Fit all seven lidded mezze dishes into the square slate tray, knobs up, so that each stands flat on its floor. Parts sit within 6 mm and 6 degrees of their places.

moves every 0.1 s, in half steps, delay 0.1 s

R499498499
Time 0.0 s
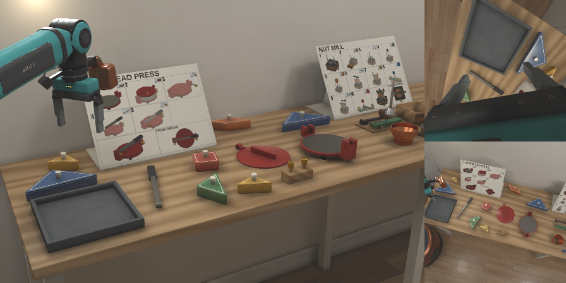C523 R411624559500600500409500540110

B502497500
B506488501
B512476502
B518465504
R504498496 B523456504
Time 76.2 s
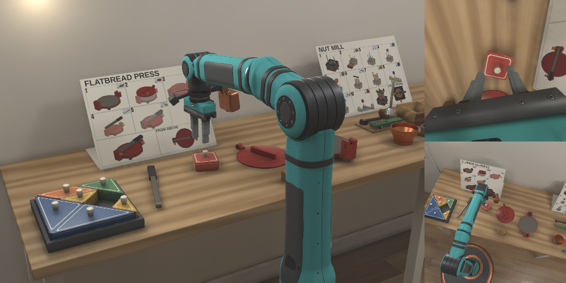C523 R487664628500600500440500580046

hold
hold
hold
hold
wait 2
R503518497
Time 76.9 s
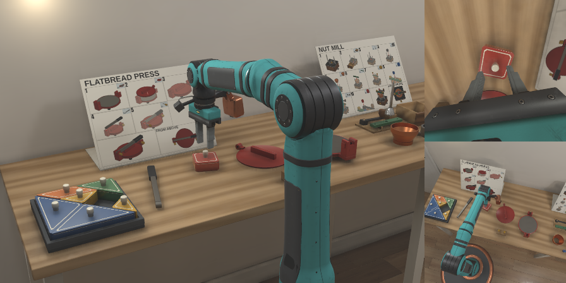C523 R488667630500600500440500580046

R503538497
R501550499
R501546499
R500530497
hold
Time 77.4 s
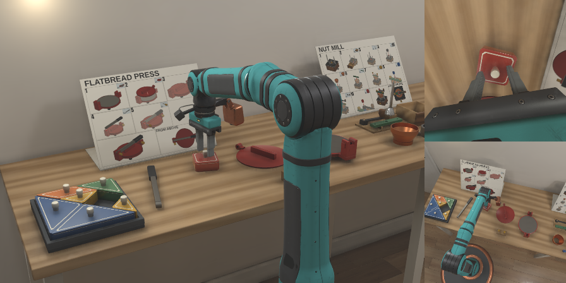C523 R489675630500600500440500580046

hold
R501500499500500500460
R501498499500500500460
R501498499500500500466
hold
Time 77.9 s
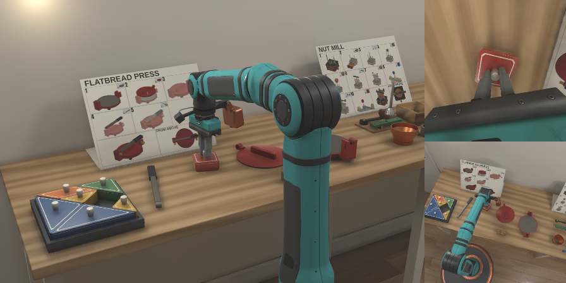C523 R489676630500600500440500580017

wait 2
R501468499
R500438497
R496402493500502500500
R489384483500506500500
R470388462500510500500
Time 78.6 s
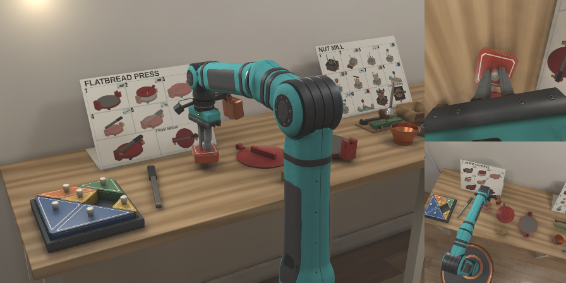C523 R488664629500600500441500580017

R447404440500514500500
R427432418499516501500
R416456406499518501500
R411476400499518501500
R408486397499518501500
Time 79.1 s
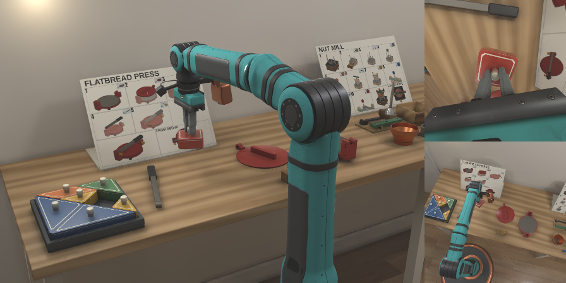C523 R474651614500600500450500587017

R408494397499516501500
R408496397499516501500
R408498397501516501500
R406498396501518501500
R406498396499518501500
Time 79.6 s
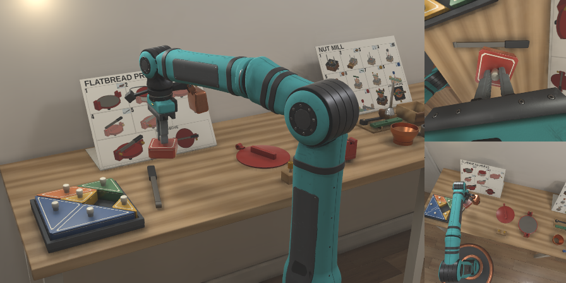C523 R455650594500600501461499592017

R406498396499518501500
R406498396499516501500
R406500396499516501500
R406504396499516501500
R408512397499518501500
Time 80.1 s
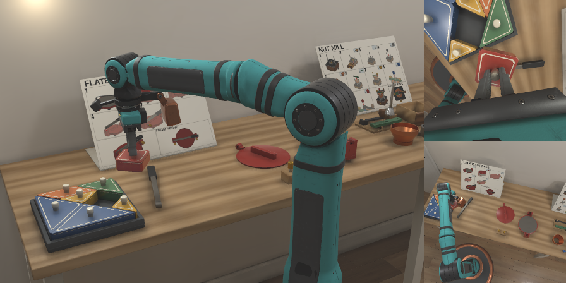C523 R436650573500600501473499596017

R415530405499518501500
R424548415499516501500
R449562441499512501500
R472564466
R492548486
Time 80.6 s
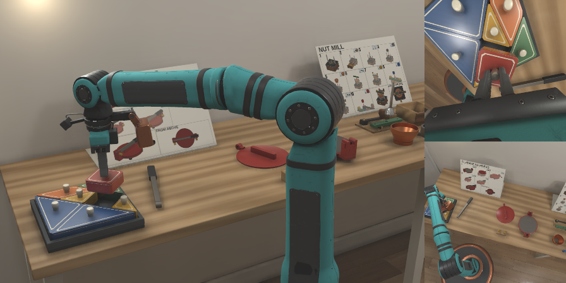C523 R422660559500600500482500598017

hold
hold
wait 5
R500498497
hold
hold
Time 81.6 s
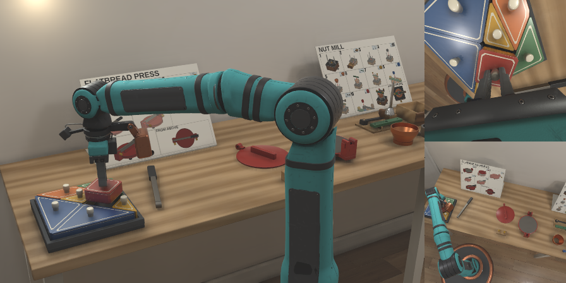C523 R422663558500600500483500599017

hold
R501498499500502500500
R501502499
R501506499
R500510497
R500512497
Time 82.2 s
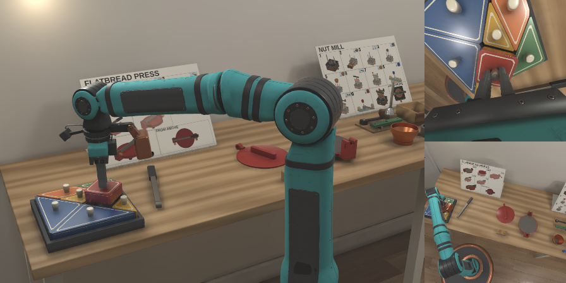C523 R422665558500600500484500599017

R500512497
R503512497
R503512497
R503512497
R501512499
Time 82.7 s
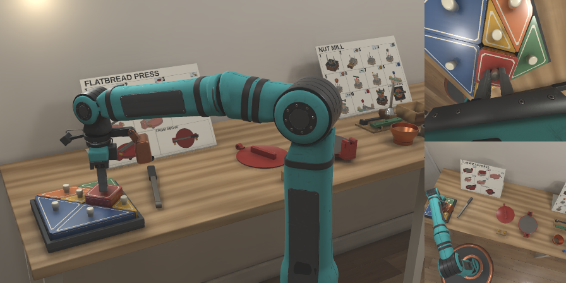C523 R422668558500600500484500599017

R500512497
R500512497
R500510497
R501510499
R501510499
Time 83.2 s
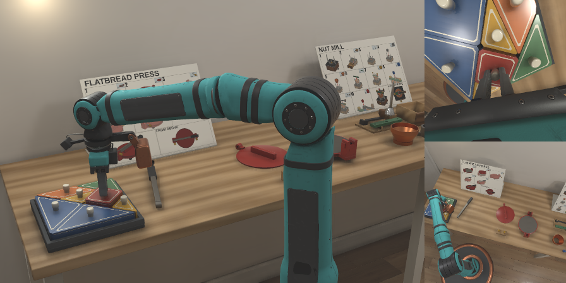C523 R422671558500600500484500599017

R501512499
R501510499
R501508499
hold
R502500496
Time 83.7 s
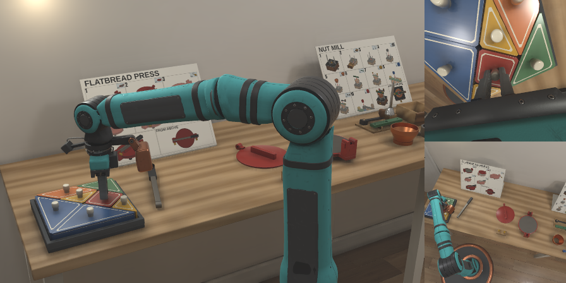C523 R422673558500600500484500599017

hold
hold
R501496499
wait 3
R500498497500500500529
hold
hold
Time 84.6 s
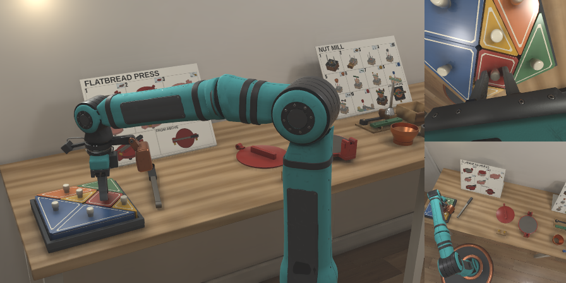C523 R422673558500600500484500599046

hold
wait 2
R503468497
R503436497
R503398497
R503378497
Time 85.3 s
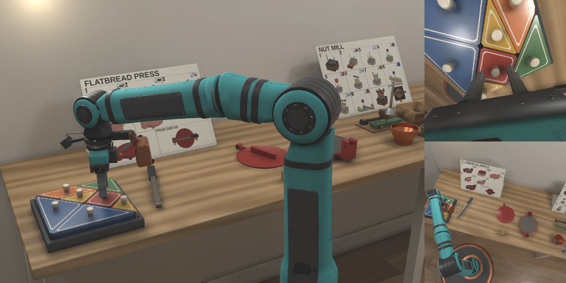C523 R422665558500600500484500599046

R501378499
R500392497
R500426497
hold
hold
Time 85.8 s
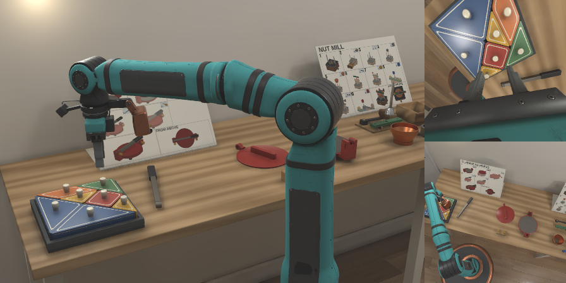C523 R422647558500600500484500599046

hold
hold
hold
hold
hold
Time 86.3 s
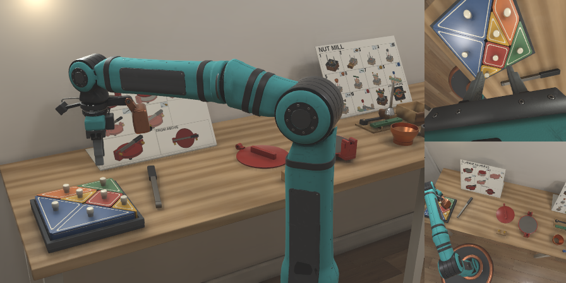C523 R422646558500600500484500599046

hold
hold
hold
hold
hold
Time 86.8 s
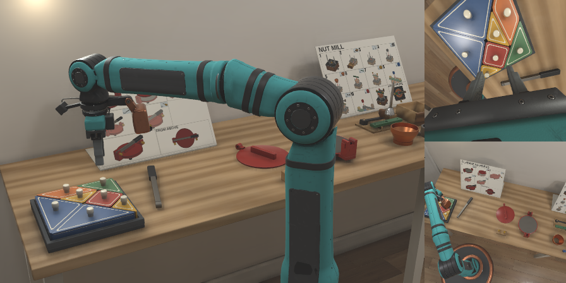C523 R422646558500600500484500599046

done
